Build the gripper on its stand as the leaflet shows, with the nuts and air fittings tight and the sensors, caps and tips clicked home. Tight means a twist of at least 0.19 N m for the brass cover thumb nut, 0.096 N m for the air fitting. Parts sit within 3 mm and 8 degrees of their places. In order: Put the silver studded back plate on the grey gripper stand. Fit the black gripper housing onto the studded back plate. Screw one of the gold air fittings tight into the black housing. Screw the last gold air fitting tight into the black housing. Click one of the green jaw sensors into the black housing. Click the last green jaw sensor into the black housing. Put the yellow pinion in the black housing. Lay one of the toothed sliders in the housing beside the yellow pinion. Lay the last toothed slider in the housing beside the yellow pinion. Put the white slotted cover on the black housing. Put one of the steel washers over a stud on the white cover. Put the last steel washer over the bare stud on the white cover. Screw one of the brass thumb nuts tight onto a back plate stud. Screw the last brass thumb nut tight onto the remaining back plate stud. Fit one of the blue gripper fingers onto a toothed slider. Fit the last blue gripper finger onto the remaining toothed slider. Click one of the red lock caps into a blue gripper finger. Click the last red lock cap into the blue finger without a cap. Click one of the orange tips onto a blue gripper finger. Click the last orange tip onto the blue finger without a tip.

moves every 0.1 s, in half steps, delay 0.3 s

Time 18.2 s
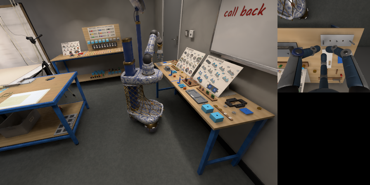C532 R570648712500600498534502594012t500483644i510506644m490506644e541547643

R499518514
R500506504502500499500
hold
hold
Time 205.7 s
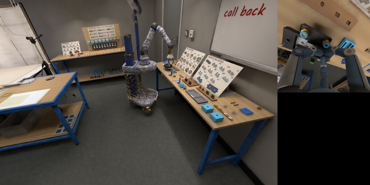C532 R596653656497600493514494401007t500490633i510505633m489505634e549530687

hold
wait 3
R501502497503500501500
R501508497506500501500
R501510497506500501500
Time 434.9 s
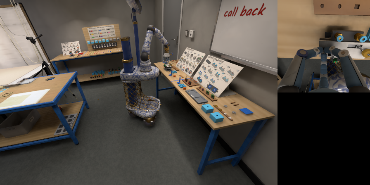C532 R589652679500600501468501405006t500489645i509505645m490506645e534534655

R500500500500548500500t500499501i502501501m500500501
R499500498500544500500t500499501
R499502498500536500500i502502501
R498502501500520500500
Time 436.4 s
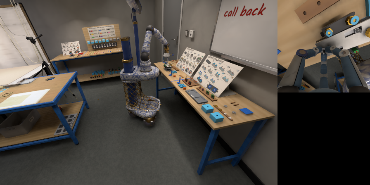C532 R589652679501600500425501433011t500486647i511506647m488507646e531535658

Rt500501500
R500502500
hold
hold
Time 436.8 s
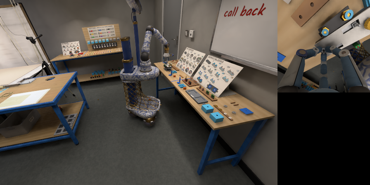C532 R589652679500600500416500445011t500486647i511506647m488507646e530536659

R500500500t500497500i504504501m498501500
R500498500t500496500
Rt500491500i510507501m493504500
Rt500492500i511507500m493504500
Ri510506500
Ri507503499
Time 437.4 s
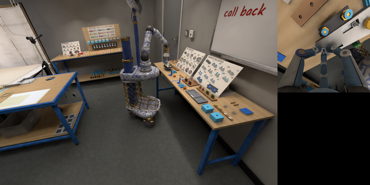C532 R589652679500600500416500445016t500484647i514509647m487508646e530536659

Ri500498500
R500500500502498499500i497497500
R500500500502484499500i496497500
R500500500500468500500i497498500
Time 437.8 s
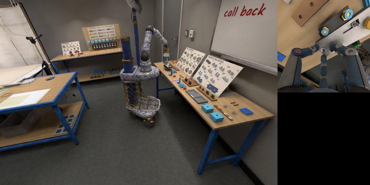C532 R589652679500600500416500445033t500477647i524515647m481511646e530536659

R500500500500446500500
R499498498499426498500
R501498497499414498500
R500500500502412499500
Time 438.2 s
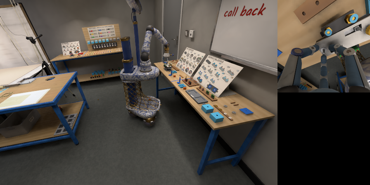C532 R589652679500600500427500431030t500477647i520512647m480511646e531535658

R500500500502416499500
R500498500500424500500
R500500500500446500500
R502504499500470500500t500503500i497498500m502499500
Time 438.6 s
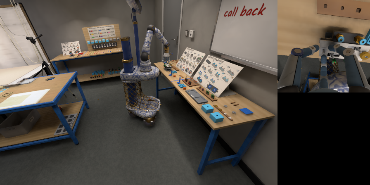C532 R589652679500600500483500401030t500477647i520511647m480511646e534534654

R499502498500486500500t500505500i495497500m504498500
Rt500505500m504498500
R500502500t500505500i496497500m504498500
Rt500505500i496497500m504497500
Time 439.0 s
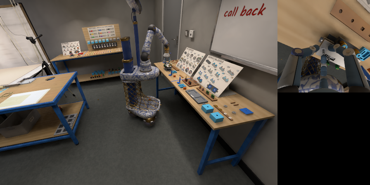C532 R589652679500600500519500402027t500479647i518511647m481511646e536533651

Rt500504500i496498500m504498500
Rt500503499i497498499m503498499
Rt500504497i494497496m507496496
Rt500504498
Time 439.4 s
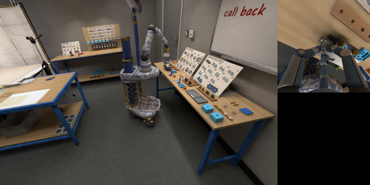C532 R589652679500600500520500402015t500485647i513507647m486508647e536533651

Rt500505498i494496497m506496497
Rt500504499i494497498m505497498
Rt500505498i493496497m506496497
Ri492495496m507496496
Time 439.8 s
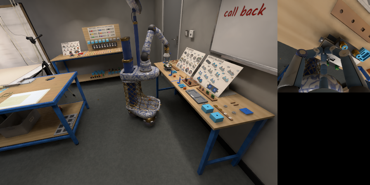C532 R589653679500600500520500402005t500489645i509505644m491505644e536534651

Rm508496496
Ri494496496m507497497
R500500500500504500500t500503499i495496497m505498498
R500500500500518500500i496497498
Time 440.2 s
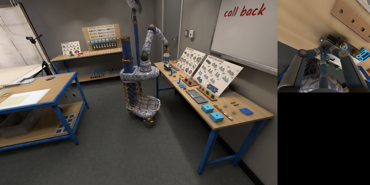C532 R589653679500600500520500402004t500490645i508505645m491505644e536533651

R500500500500534500500t500502499m504499498
R500500500500546500500t500501499i498498498m503499498
R498500501500552500500t500500499i499499499m501500499
R500500500500548500500t500499500
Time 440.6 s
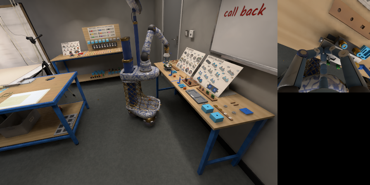C532 R589652679500600500510500401004t500490645i508505645m491505645e536534652

R500500500501540502500t500501500i497498499m502498499
R500500500500522500500t500504498i494497496m505497497
Rt500505498i493496496m507496497
R500500500500500500500m506497497
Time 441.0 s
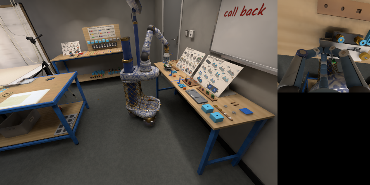C532 R589652679500600500474500403006t500489645i509505645m491506645e534534654

Rt500503499i494496497
Ri495497497m505498497
Rt500502499i496497498m504498498
R500500500500504500500t500501499i497498498m503499498
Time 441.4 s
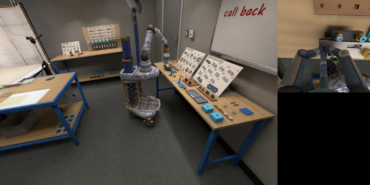C532 R589652679500600500468500405004t500490645i508505645m491505645e534534654

R500500500500516500500i498498499m502499499
R500500500500530500500t500501500
R500500500500542500500m503499499
R500500500500548500500t500502499i496498498m503498498e489506516
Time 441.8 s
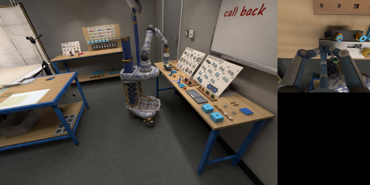C532 R589652679500600500465500406005t500490645i509505645m491505645e534534654

R500500500501544502500i497498498
R500500500501536502500t500501500i498499499m501499499
R500500500500520500500
Rm502499499
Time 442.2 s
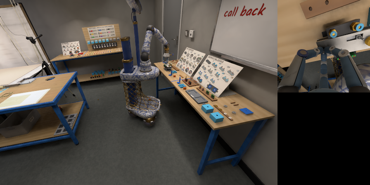C532 R589652679500600500438500422005t500490645i509505645m491506645e532535657

Rt500500499m501499499
Rt500499500i499500500m500499500
Ri500500499
Ri499500499
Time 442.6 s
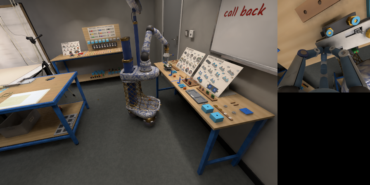C532 R589652679500600500428500430005t500490645i509505645m491506645e531535658

Rt500498502i503502502m498501502
R500500500t500498501
R500500500500508500500
R500502500500518500500
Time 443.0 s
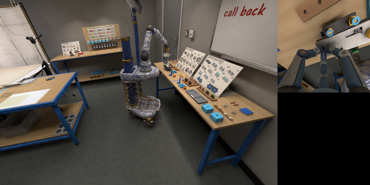C532 R589652679500600500428500430006t500489645i509505645m490505645e531535658

R500502500500524500500
R500502500500524500500
R500502500500518500500i502501501
hold
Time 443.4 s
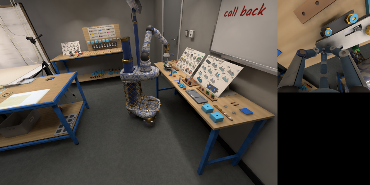C532 R589652679500600500422500437009t500487646i511506646m489506646e531535658

hold
Ri502502501
Rt500496500i505504501m495502500
R500500500t500490500i510507501m490505500
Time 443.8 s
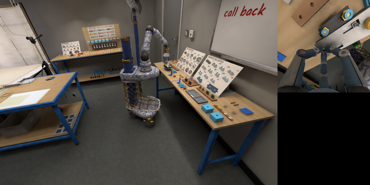C532 R589652679500600500416500445009t500487646i511506646m489506646e530536659

R500498500t500494501i507505502m494503501
Rt500492500i511507501m493504500
Rt500497500i509505500m497502500
Ri508505500m498501500
R500500500500496500500
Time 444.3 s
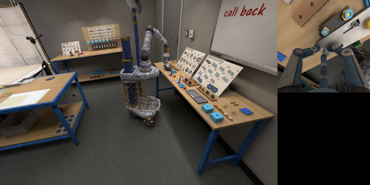C532 R589652679500600500416500445024t500480647i517510647m482510647e530536659

R500500500500484500500i502501500
R500500500500466500500i500500501
R499498498500442500500i498499500
R499498498500424500500i497498500
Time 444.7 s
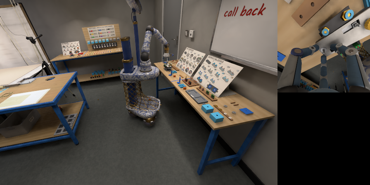C532 R589652679500600500418500443034t500477647i525515647m480511647e530536659

R502500499500414500500i496497500
R502500499501412497500
R500498500501416497500
R500498500500426500500i498499500
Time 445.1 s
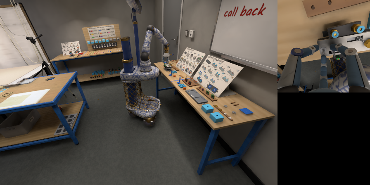C532 R589652679500600500453500412033t500477647i523514647m480511647e532535656

R500502500500450500500i499499500
R500504500500472500500t500503500i497498500m503499500
R500502500500488500500t500509500i495497500m508496500
Rt500505500m505498500
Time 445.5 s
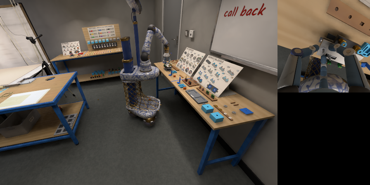C532 R589652679500600500511500401031t500477647i520512647m480511647e535533652

Rt500505500i495497500m505498500
Rt500504500i495497500m504498500
Rt500504498i495497497m505497497
Rt500504497i495497496m507496496
